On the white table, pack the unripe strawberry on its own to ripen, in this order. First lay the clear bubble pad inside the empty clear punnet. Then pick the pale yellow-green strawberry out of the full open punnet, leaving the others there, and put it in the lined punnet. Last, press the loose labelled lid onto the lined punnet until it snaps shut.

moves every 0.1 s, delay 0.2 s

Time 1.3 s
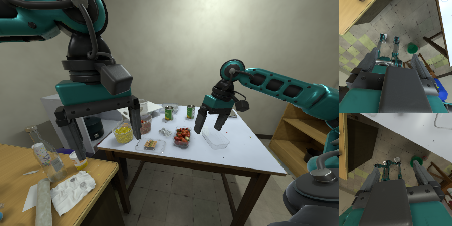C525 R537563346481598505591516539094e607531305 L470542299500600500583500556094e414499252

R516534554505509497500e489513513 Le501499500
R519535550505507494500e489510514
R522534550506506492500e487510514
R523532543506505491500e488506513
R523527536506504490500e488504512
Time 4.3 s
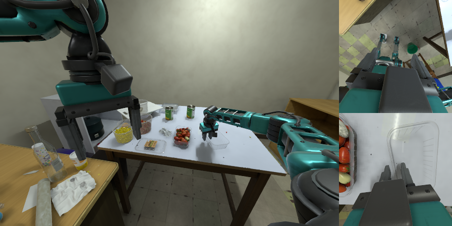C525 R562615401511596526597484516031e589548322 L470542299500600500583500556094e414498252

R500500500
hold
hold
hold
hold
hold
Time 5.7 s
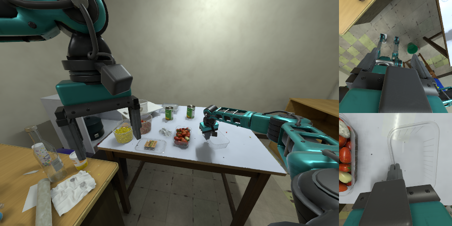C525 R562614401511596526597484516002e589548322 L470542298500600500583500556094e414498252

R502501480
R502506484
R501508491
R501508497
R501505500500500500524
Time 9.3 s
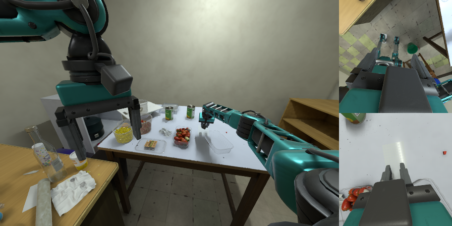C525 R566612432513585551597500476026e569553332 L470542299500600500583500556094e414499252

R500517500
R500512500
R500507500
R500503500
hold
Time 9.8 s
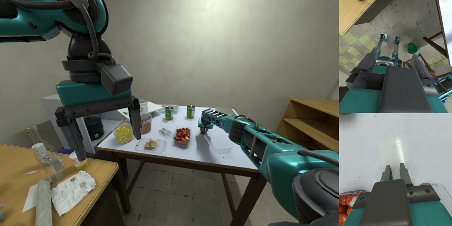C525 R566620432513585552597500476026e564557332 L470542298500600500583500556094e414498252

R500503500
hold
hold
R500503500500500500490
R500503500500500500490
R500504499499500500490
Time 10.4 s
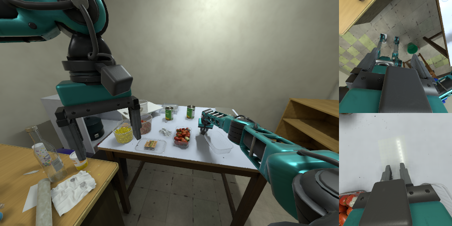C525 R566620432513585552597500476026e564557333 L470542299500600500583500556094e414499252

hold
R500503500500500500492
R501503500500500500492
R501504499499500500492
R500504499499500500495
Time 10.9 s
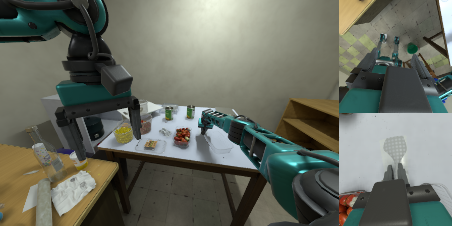C525 R566620432513585552597500476016e564557332 L470542299500600500583500556094e414499252

hold
hold
hold
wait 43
R500500499
R500494499
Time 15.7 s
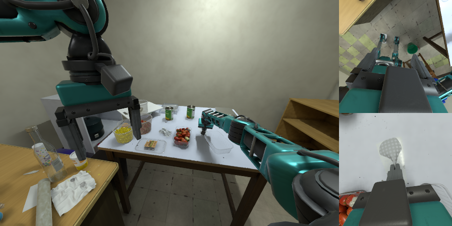C525 R566620432513585552597500476002e564557333 L470542299500600500583500556094e414499252

R501481500
R501467500
R500461500
R500460500
R500466500
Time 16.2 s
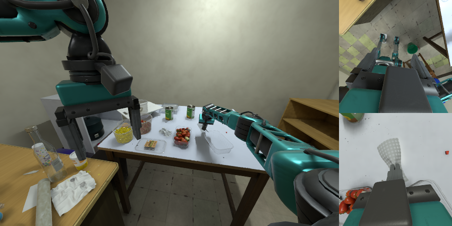C525 R566610432513585551597500476002e569553332 L470542298500600500583500556094e414498252

R500476500
R500487500
R500495501
hold
hold
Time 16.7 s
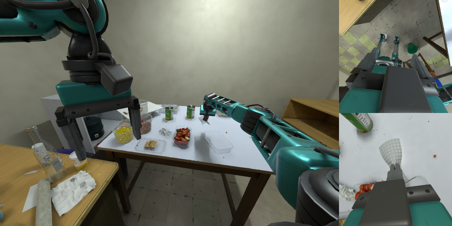C525 R566596432513585551597500476002e573547331 L470542299500600500583500556094e414498252

hold
R502500491500498500500
R505500480500495500500
R509500468500492500500
R510500458500489500500
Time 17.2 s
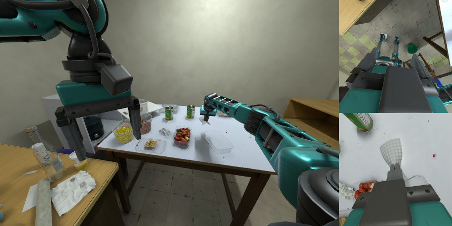C525 R566594429511585552598500479002e576545331 L471540298500600500582500557094e415497251

R512499449500487500500
R513499443500485500500
R513500441499485501500
R513500443499486501500
R510500455499488500500
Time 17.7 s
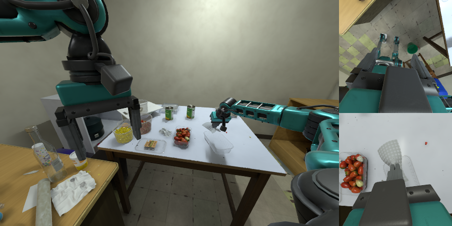C525 R573595400498584554600500503002e607536306 L470542298500600500583500556094e414499252

R507500469499492500500e513487474
R503501484499496500500
R501501494
hold
hold
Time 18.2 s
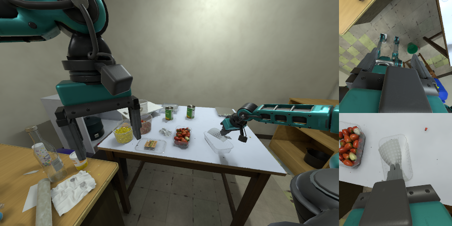C525 R577595385492585552599500516002e614529293 L470542299500600500583500556094e414498252

R500503503
R499508506
R499516507
R499522508
R499527506
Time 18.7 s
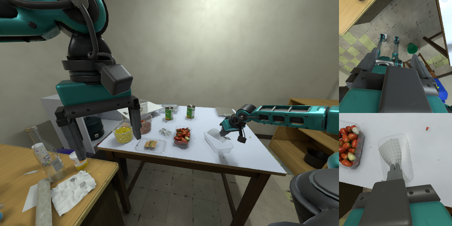C525 R576598387492585552599500516002e613529295 L470542299500600500583500556094e414498252

R500529503
R500527500
R500524499
R500519500
R500515500
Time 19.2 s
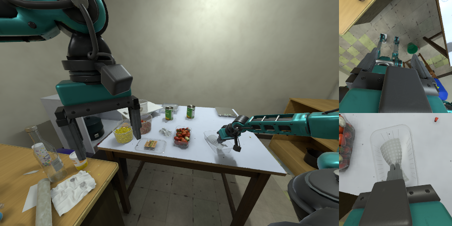C525 R576613389492585552599500516002e610533300 L470542298500600500583500556094e414498252

R500510500
R500506500500500500524
hold
hold
hold
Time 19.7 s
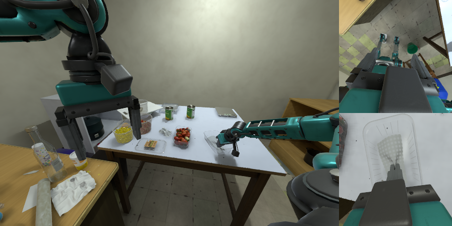C525 R576619389492585552599500516002e609535303 L470542299500600500583500556094e414498252

hold
hold
hold
hold
R500493500
R500483500
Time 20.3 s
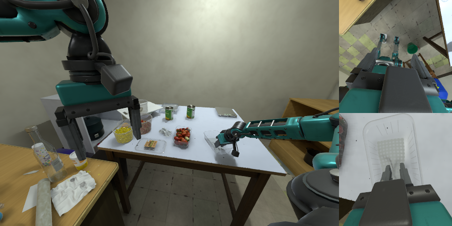C525 R576619389492585552599500516026e609535303 L470542299500600500583500556094e414498252

R501471500
R499462500
R492461502500498500500
R482467504500496499500
R466478507500492497500
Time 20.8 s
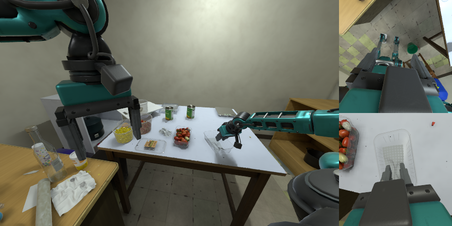C525 R575605389491585552599500516026e611532299 L470542298500600500583500556094e414498252

R451489510499488495500
R443496512499487495500
R440499513500486495500
R441500512500486495500
R446499511499488496500e468515530
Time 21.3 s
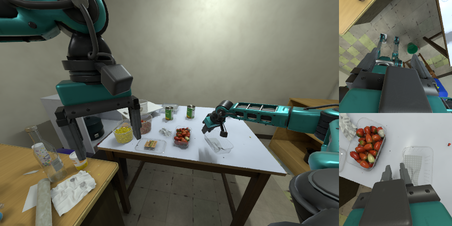C525 R548596394487586549592492538026e602540311 L470542298500600500583500556094e414498252

R460499508500491497500e474509522
R474499505500494498500e483505513
R488500502500497499500
hold
hold
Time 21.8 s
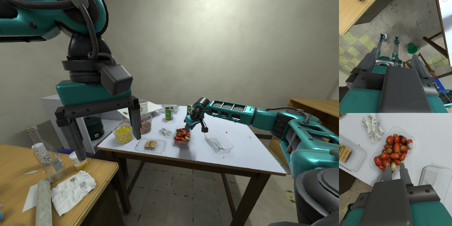C525 R529596398484588546585488552026e591545322 L470542299500600500583500556094e414498252

hold
hold
R498504500503499502500
R496508501507499504500
R495513502510499505500
R495517503511498506500
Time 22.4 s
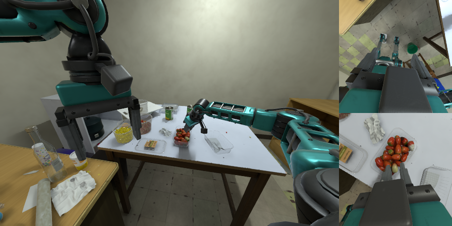C525 R528595399482585549584488553026e591543322 L471540298500600500582500557094e415497251

R496518502509498505500
R499516501505499503500
R501514501
R502513501
R501510501
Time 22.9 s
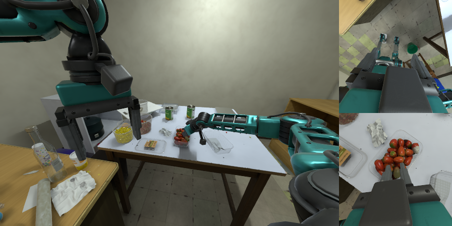C525 R527606400475576560584486552026e594547319 L470542298500600500583500556094e414499252

R501508501
R500506500
R500504500
hold
R500502500
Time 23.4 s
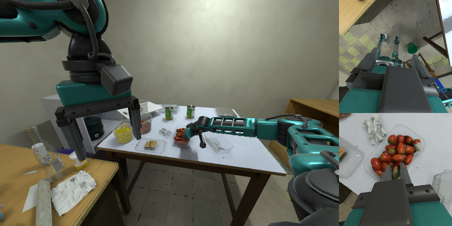C525 R527610400475576560584487552026e593549319 L470542298500600500583500556094e414499252

hold
hold
hold
R500502500500500500497
hold
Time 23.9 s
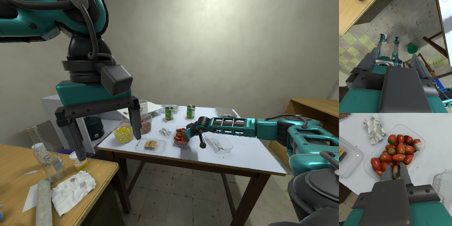C525 R527611400475576560584487552026e593549319 L470542299500600500583500556094e414499252

hold
R500501501500500500497
hold
hold
R500501500500500500496
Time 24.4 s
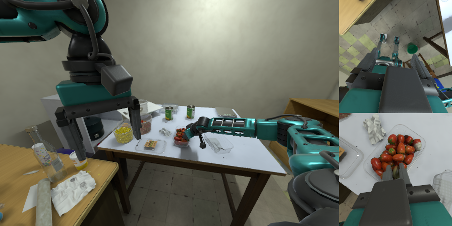C525 R527611400475575561584486552022e593549319 L470542299500600500583500556094e414499252

R500501500500500500509
hold
hold
R500500500
R500499500
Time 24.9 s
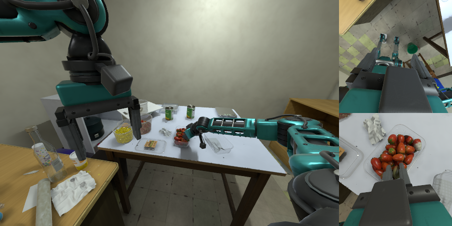C525 R527611400474575561584486552022e593549319 L470542299500600500583500556094e414499252

R500496500
R499492500
R498487500
R498482499
R498478498
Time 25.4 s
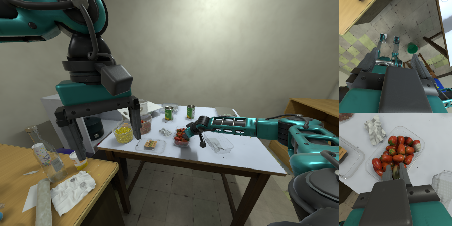C525 R527608400475575561584486552022e594548319 L470542299500600500583500556094e414499252

R497475498
R497477499
R498484499
R499491499
hold
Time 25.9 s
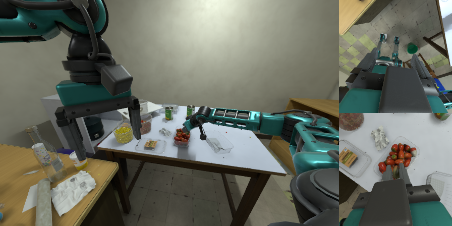C525 R525596399475575561584486552022e595545318 L470542299500600500583500556094e414499252

hold
hold
R509500502498502500500
R521501503496505500500
R537501504493509501500
R551502505490512501500
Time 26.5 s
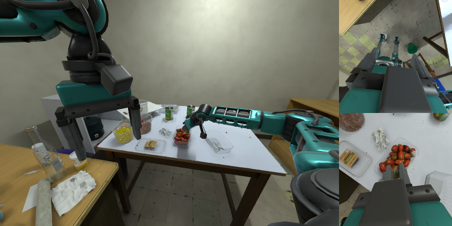C525 R528595399476577560585488551022e596544317 L470542299500600500583500556094e414499252

R558502506488514500500
R560502506488515500500
R559501506488515500500
R555502505489514500500
R540502503492510500500
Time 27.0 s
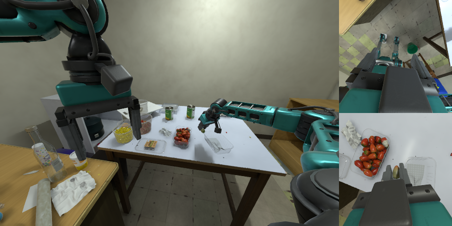C525 R554596402487586549595496532022e601541313 L470542299500600500583500556094e414499252

R526501502495506500500
R512499502498503500500
R503500501
hold
hold
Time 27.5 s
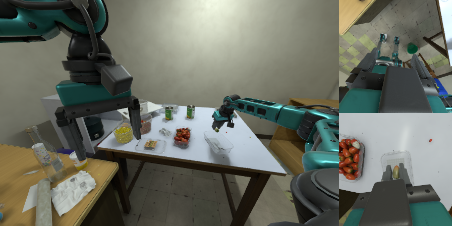C525 R574596403493592539599500516022e601540313 L470542299500600500583500556094e414499252

R500504500
R500510501
R499519502
R499526503
R500529502
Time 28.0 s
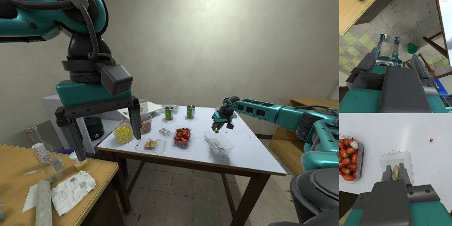C525 R574600404494592539599500516022e601541313 L470542299500600500583500556094e414499252

R500528500
R500523500
R500516500
R500510500
R500506500500500500516
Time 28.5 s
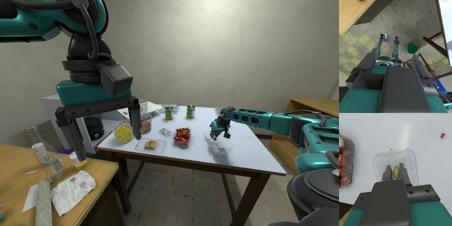C525 R573614404494592539599500516022e598545315 L470542299500600500583500556094e414499252

hold
hold
hold
hold
hold
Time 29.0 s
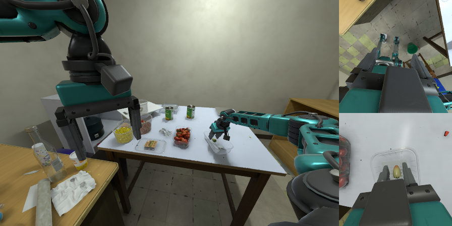C525 R573616404494592539599500516038e598545315 L470542299500600500583500556094e414499252

R500493500
R500484500
R500472500
R498463500500500500462
R491464500
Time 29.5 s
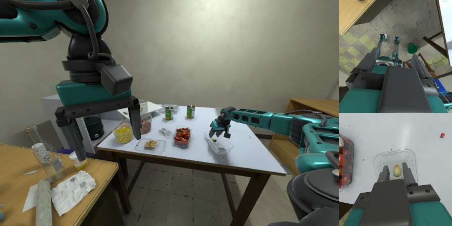C525 R573611404494592539599500516038e598544315 L470542298500600500583500556094e414499252

R480471501499500500500
R462483503499499500500e487502513
R447494504499498500500e478505520
R440501504498498499500
R437504503498498499500
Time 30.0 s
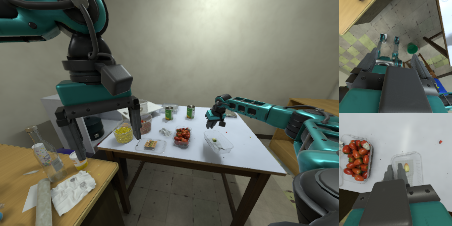C525 R557596406493592538598500518006e594543319 L470542299500600500583500556094e414499252

R435505503499498500500
R435505503499498500500
R436505503498498500500
R436504504499498500500
R437505504499498500500
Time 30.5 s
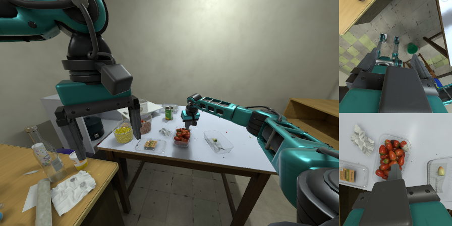C525 R522598408493594534598500521000e572548332 L470542299500600500583500556094e414498252

R440507503499498500500
R452512502
R467517501499499500500
R483517501
R494514501
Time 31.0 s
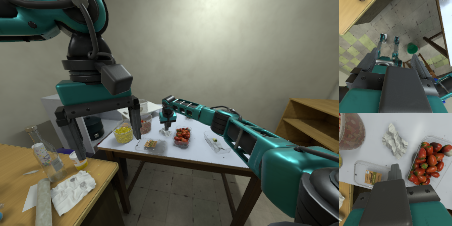C525 R494601409492594532597500525000e550548336 L471540298500600500582500557094e415497251

R499508501
hold
hold
hold
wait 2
R500505499
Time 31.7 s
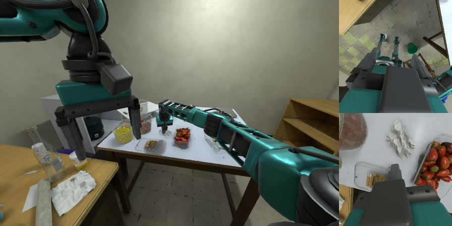C525 R491608410492595531597500524000e543552336 L470542299500600500583500556094e414498252

R500512499
R500519500
R500522500
R500520500
R500516499
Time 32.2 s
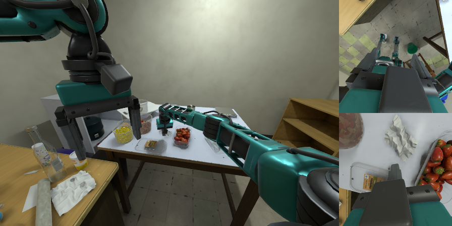C525 R491614409492595531597500524000e542554335 L470542299500600500583500556094e414498252

R499510496
R500505492
R499502487
R499501482
R499501480
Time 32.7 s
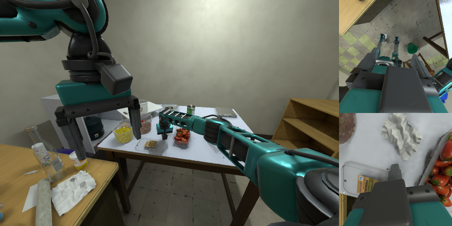C525 R491620407492595531597500524000e543557335 L470542298500600500583500556094e414498252

R499501479
R498501480
R498501481
R499500486
R499501492
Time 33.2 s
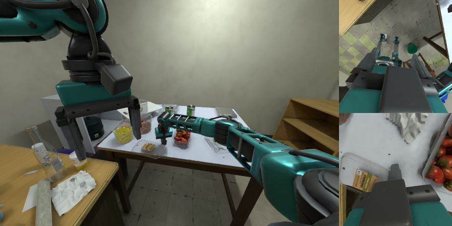C525 R490620395492595532597500524000e553558334 L470542299500600500583500556094e414499252

R499501496
hold
hold
hold
R500496501
R500490502
